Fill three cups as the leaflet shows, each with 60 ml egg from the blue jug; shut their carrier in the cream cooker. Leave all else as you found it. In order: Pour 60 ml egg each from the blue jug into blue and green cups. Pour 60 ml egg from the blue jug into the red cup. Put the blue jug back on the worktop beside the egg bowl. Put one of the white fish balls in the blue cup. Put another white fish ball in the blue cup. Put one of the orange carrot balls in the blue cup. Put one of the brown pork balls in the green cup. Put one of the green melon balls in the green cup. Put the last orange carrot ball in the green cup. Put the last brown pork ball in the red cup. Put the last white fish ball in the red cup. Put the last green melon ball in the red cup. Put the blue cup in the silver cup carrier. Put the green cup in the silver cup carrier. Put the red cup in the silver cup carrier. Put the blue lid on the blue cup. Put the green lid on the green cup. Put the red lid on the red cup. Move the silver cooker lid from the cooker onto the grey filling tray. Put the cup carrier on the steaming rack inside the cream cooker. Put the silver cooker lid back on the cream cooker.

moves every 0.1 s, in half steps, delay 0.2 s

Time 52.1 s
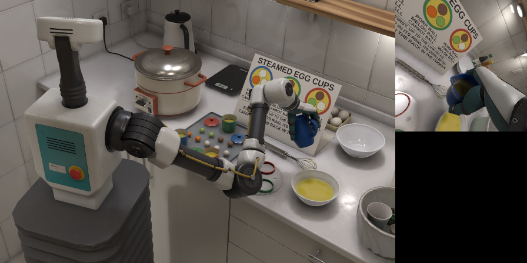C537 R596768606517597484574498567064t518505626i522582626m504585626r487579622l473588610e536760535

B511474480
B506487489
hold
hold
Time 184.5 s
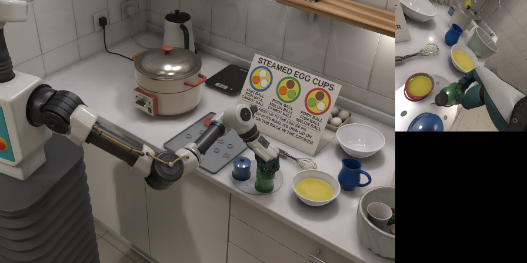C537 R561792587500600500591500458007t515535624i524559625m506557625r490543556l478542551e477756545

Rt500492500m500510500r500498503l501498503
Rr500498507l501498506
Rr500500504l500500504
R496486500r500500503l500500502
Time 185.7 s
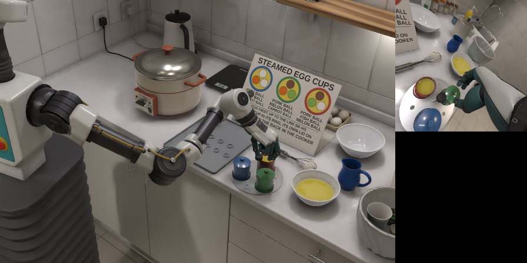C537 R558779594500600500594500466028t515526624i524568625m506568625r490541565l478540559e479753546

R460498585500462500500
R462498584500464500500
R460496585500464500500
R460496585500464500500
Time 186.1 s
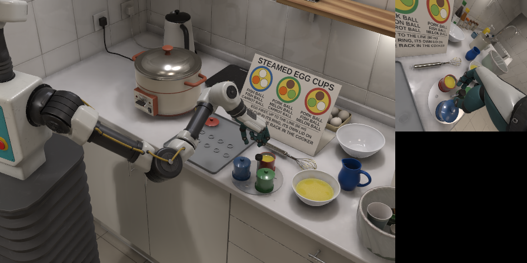C537 R550779611500600499600500492028t515526624i524568625m506568625r490540566l479539559e475761557

R460496583502464500500
R460498583502462500500
R460498581500464500500
R460498583500464500500
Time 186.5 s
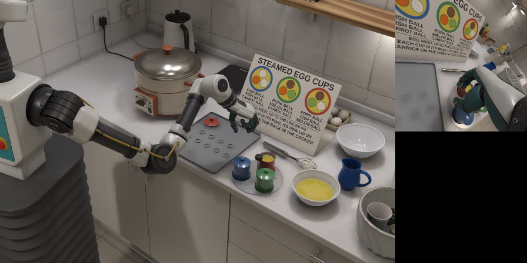C537 R542779630500600499598500519028t515526624i524568625m506568625r490540566l479539560e470766570

R460496583502464500500
R460496583502462500500
R460496583500462500500
R460496583500464500500
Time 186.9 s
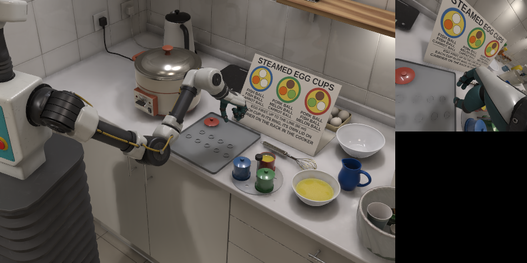C537 R534779648500600499589501545028t515526624i524568625m506568625r490540566l479539560e464767584

R460496583502464500500
R460498581502464500500
R460500581502464500500
R465516570500470498500
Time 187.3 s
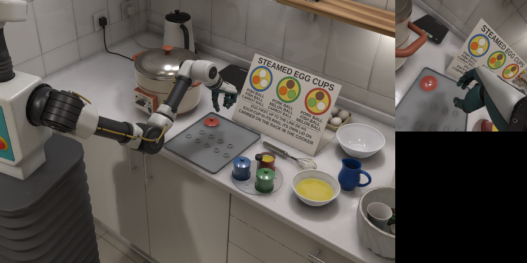C537 R526779666500600499574501568028t515526624i524568625m506568625r490540566l479539560e459765597

R474544550500478498500
R484562527502486500500
R493556510
R496538500
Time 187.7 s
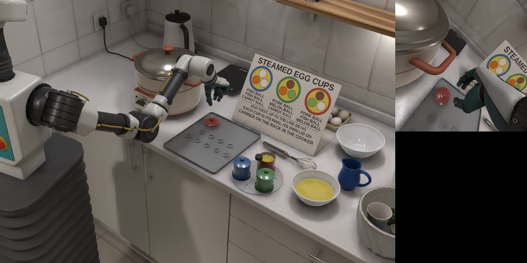C537 R519784681500600499557501582028t515526624i524568625m506569625r490540566l479539560e454761606

R496516498
hold
hold
hold
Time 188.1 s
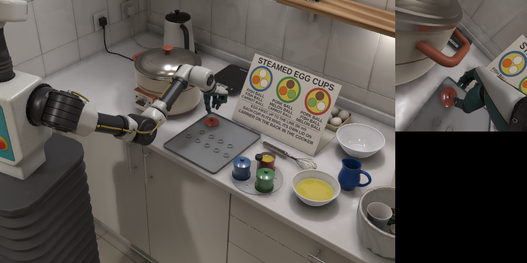C537 R518794682500600500554501584028t515526624i524568625m506569625r490540566l479539560e453763605

hold
hold
R498494496
hold
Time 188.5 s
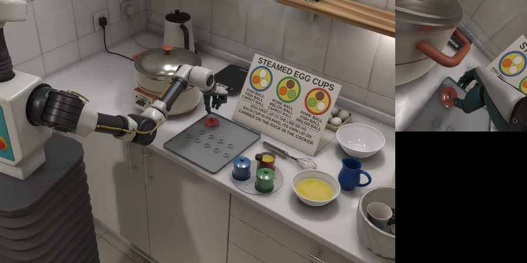C537 R518794682500600500554500584028t515526624i524568625m506569625r490540566l479539560e453763605

hold
R496496500
hold
R496506500
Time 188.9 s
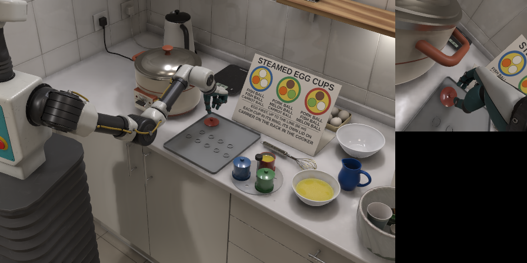C537 R518794682500600500554500584028t515526624i524568625m506569625r490540566l479539560e453763605

R494528498
R494546498
R496546498
R496536498
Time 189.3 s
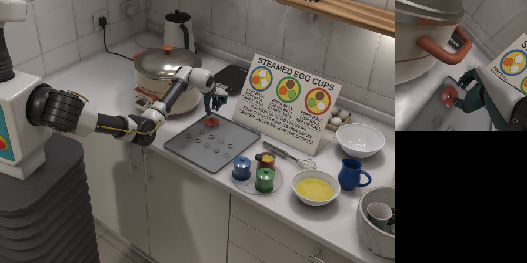C537 R518797682500600500554500584028t515526624i524568625m506569625r490540566l479539560e452764604

hold
R496500500
hold
hold
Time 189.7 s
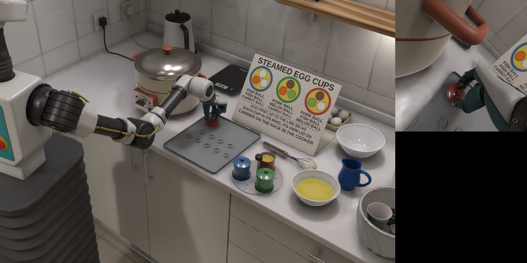C537 R518805682499600500554501584028t515526624i524568625m506569625r490540566l479539560e451766604

Rt500509500i500490500m500490500
Rt500510500i500489500m500489500
Rt500502500i500497500m500499500
Rt500504499i499497499m500499499r500500499l500500499
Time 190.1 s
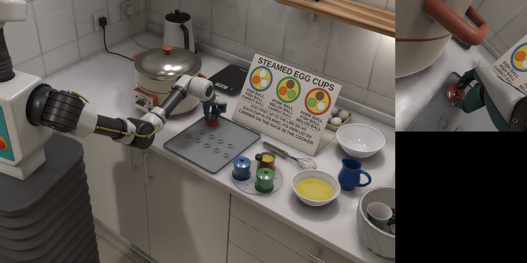C537 R518805682500600500554500584023t515528624i524566626m506566625r490540566l479539560e451766604

Rt501510497i499496498m500496498r500500497l500500498
Rt501514496i499493498m500493498l501500497
Rt501508498i499496499m500496499r500500497
Ri499496499r500500497l501501497
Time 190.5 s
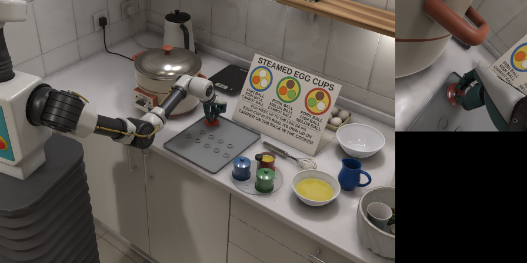C537 R518805682500600500554500584009t515535623i523559625m506560624r490540565l479539559e451766604

R498484500t501508498i499495499m500496499r500500497
R498458500t501509497r500500497l500500498
R498428500i499494498m500495498r500501497l500500498
R496406498t501510497i499493498m500494498l500500498
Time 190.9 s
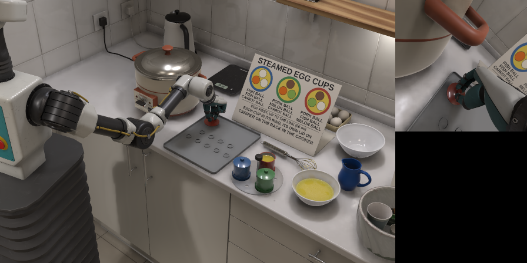C537 R518804682500600500554500584007t515536623i523559625m506559624r490540561l479540555e451766604

R496408498r500501498l500501498
R496424498
R503444492t501511497r500501498l500501499
R511460479
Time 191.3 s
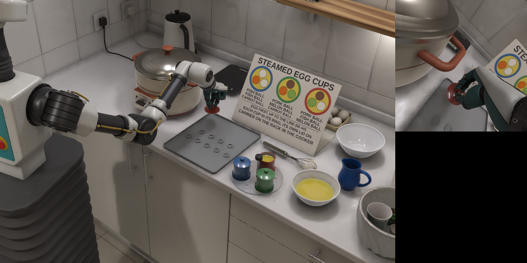C537 R518787682500600500554500584007t515536623i523558625m506558625r490541558l479540552e453762605

R525474456
R541486431r499502499l500501499
R554494414500498500500
R559496406
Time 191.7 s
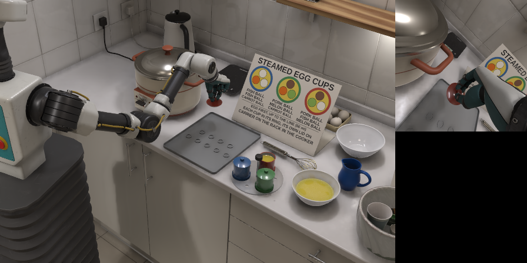C537 R521779678500600500555500584006t516536624i523558625m506558625r490542556l478541551e457760604

R559494404t500510497i499495498m500495498
R557494406
R558494408t500509497m500496498
R559496406
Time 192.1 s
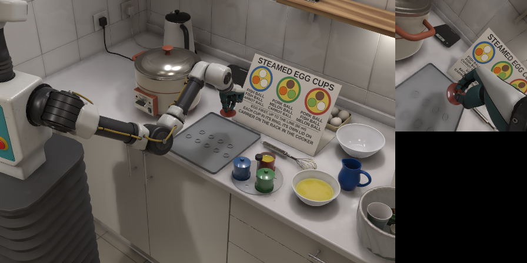C537 R534779658500600500554500584007t515536624i523558625m506558625r490543556l478542551e468761587

R559496404
R559494404
R561494404t501510496m499495497
R559494406500500498500
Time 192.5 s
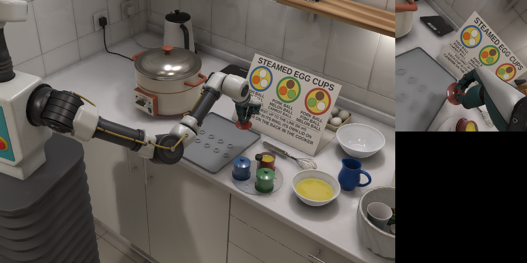C537 R547778638500600500554500584007t515536624i523558625m506558625r490543556l478542551e477756569

R552504413t501511496
R545520425t501512496i499494498m500494498
R530536446
R514542473
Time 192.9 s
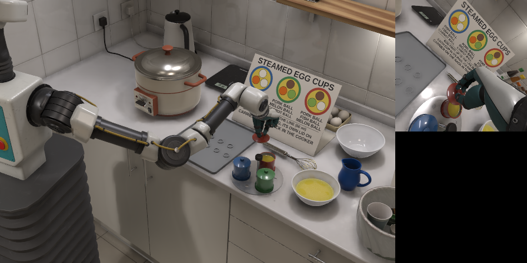C537 R560779619500600500554500584006t515537623i523558625m506558624r490543556l478542551e482748555

R503536490
hold
R496500500
hold
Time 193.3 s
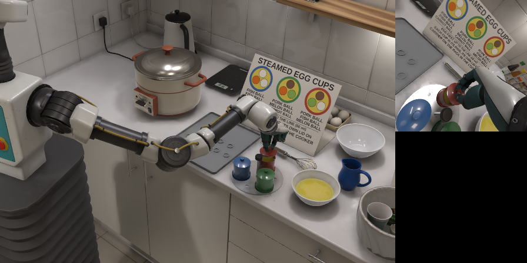C537 R565787611500600500554500584006t515537623i523558625m506558625r490543556l478542551e482748553

hold
hold
hold
R494496500
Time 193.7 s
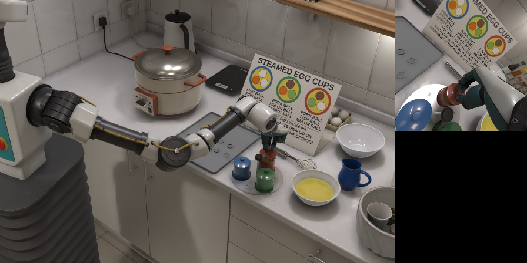C537 R565788611500600500554500584006t515537623i523558625m506558625r490543556l478542551e482748554

hold
hold
hold
R496498500
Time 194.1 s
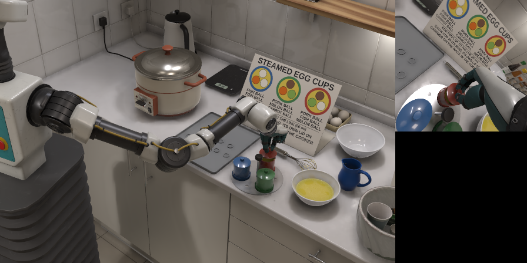C537 R565788611500600500554500584006t515537623i523558625m506558625r490543556l478542551e482748553

R496502500
R494504498
R494506498
R494506498
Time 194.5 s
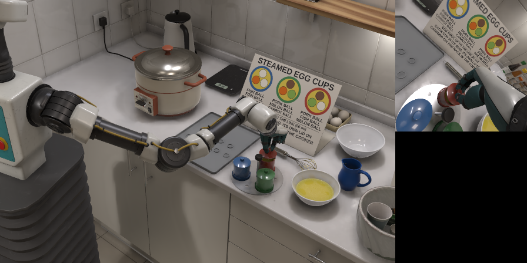C537 R565789611500600500554500584006t515537623i523558625m506558625r490543556l478542551e482748554

R494506498
R496506498
R496506500
R496504500
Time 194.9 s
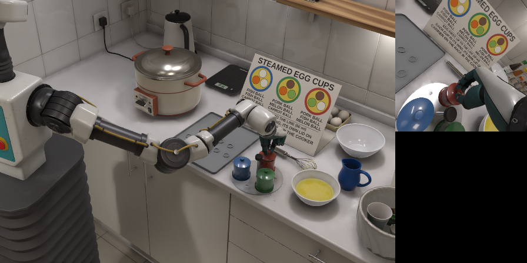C537 R565791611501600500554500584006t515537623i523558625m506558625r490543556l478542551e482749553

R496500500500500500500
R496496500
hold
hold
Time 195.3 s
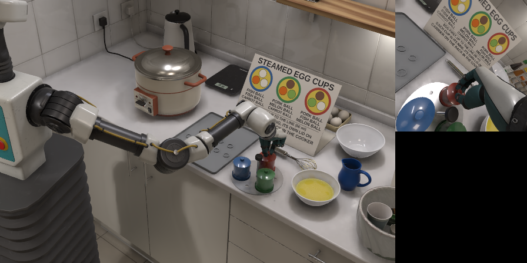C537 R565792611500600500554500584006t515536623i523557625m506558625r490543556l478542551e482749553

hold
hold
hold
Rt500510497i499495498
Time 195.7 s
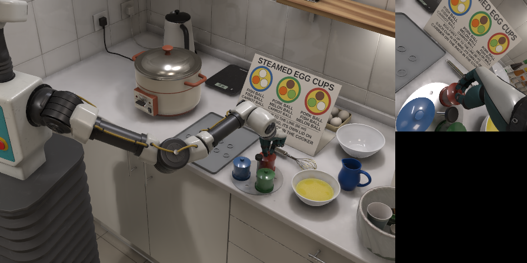C537 R565792611500600500554500584006t515536623i523557625m506558625r490543556l478542551e482749554

Rt500504499i500498499m500498499
Rt500499500i500501500m500501500
Rt500498500i500503500m500503500
Rt500496500i500505500m500505500
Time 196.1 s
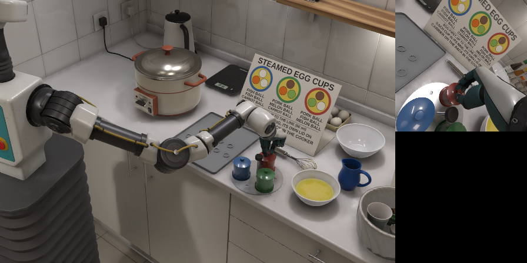C537 R565792611500600500554500584007t515536624i523557625m506558625r490543556l478542551e482749554

Rt500485500i501516500m500516500r500498504l500499503
Rt500479500i500521500m500521500
Rt500483500i500516500r500498507l501498506
Rm500507500l500500503
